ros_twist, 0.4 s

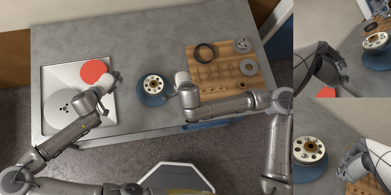R 573 79 123, 0 -1 -100, 100 8 0, 2, tips 16 38 134, 17 63 136, 7 48 69, -11 46 62. L 571 359 114, 30 -16 -94, -84 43 -34, 22, tips 15 -32 134, 25 -70 136, 6 -69 136, -11 -70 131. Base. Camera 198 177 1138, 29 4 -95, 7 -100 -2

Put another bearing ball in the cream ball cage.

right_twist: {linear: {x: 0.004, y: 0.174, z: -0.021}, angular: {x: 0.00, y: 0.02, z: -0.10}}
right_gripper: {position: 0.000}
right_thumb: {thumb_x: 0.000, thumb_y: 0.000, thumb_z: 0.000}
right_index: {index_x: 0.000, index_y: -0.004, index_z: -0.001}
right_middle: {middle_x: 0.000, middle_y: 0.000, middle_z: 0.000}
right_ring: {ring_x: 0.000, ring_y: 0.000, ring_z: 0.000}
left_twist: {linear: {x: 0.000, y: 0.001, z: 0.000}, angular: {x: 0.00, y: 0.00, z: 0.00}}
left_gripper: {position: 0.022}
left_thumb: {thumb_x: 0.000, thumb_y: 0.000, thumb_z: 0.000}
left_index: {index_x: 0.000, index_y: 0.000, index_z: 0.000}
left_middle: {middle_x: 0.000, middle_y: 0.000, middle_z: 0.000}
left_ring: {ring_x: 0.000, ring_y: 0.000, ring_z: 0.000}
cmd_vel: {linear: {x: 0.000, y: 0.000}, angular: {z: 0.000}}
